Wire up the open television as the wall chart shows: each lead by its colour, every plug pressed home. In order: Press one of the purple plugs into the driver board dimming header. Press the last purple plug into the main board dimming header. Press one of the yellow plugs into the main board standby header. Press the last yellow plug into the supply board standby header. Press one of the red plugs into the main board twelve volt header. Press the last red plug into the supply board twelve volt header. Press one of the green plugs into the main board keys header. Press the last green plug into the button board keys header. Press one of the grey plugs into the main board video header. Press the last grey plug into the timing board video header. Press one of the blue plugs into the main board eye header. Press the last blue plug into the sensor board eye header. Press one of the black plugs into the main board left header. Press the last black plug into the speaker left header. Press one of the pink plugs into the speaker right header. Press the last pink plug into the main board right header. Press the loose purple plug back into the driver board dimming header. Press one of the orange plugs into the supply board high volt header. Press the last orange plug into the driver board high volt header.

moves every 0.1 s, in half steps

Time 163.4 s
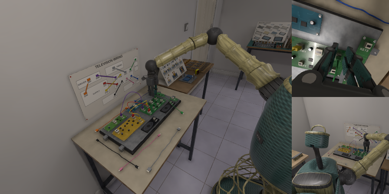C534 R503654499500600500560500580023e615561523

R499406498
R500390496500496500500
R503388492500488500517
R507398486500468500500
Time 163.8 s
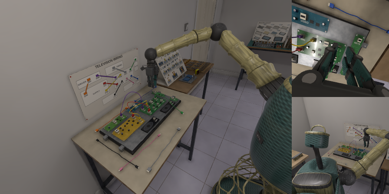C534 R503632498499600500556500583023e620554521

R513412475500448500500
R521442462499430498500
R529468452499416498500
R536490447500408500500
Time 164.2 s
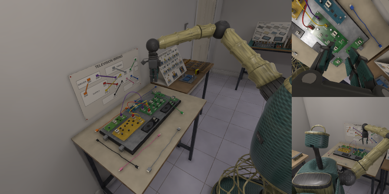C534 R508618490500600500509500600040e624552522

R542498447500408500500
R546500447499410498500
R549498448497410499500
R554498448497408499500e524528520
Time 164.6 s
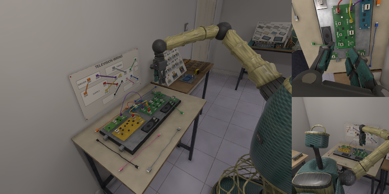C534 R516618480499600500450499587040e629556525

R555500452497408499500
R557500455499408498500
R558500457499410498500
R560500458497410499500
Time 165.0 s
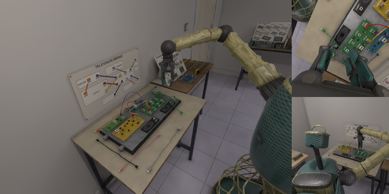C534 R530618469500600500403500525040e635561529

R562500462497408499500
R561510469497410499500
R559522470497412499500
R556542473490422493500
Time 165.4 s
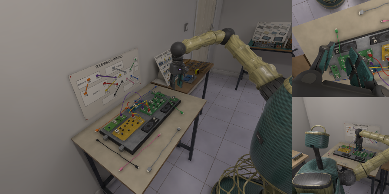C534 R544620462500600500409499458040e642567533

R550560476481438487500
R542576475470462476500
R535588476461482467500
R526592480459494461500
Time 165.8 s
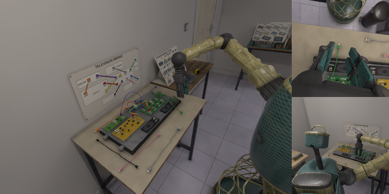C534 R553636457518597482428500431040e642577536

R519592487458500459500
R509584496459502461500
R503572501462502464500
R499552503473502473500
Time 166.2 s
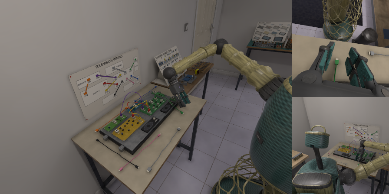C534 R556654456544578455428500430040e635586537

R496532502484500483500
R497512499492500492500
Re498508501
R501500497
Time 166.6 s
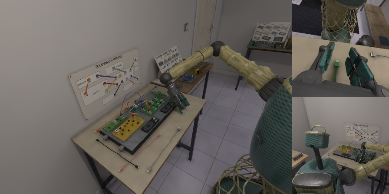C534 R555658456550570449428500430040e632589537

hold
hold
hold
R499502498508498508487
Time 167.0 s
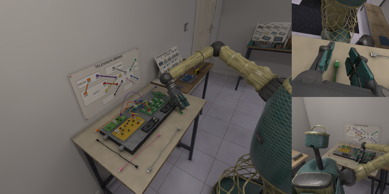C534 R555659456549571450428500430040e632589537

R501506497515496515500
R503510497524494524500
R501514497532494532500
R500516496529494531500
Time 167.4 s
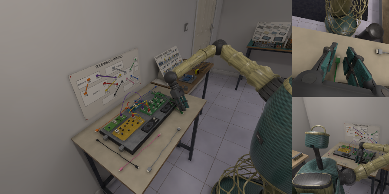C534 R556662455535587467431500427027e635587537

R500514496522494525500
R499520498515496515500
R502526499508498508500
R502526499503500503500
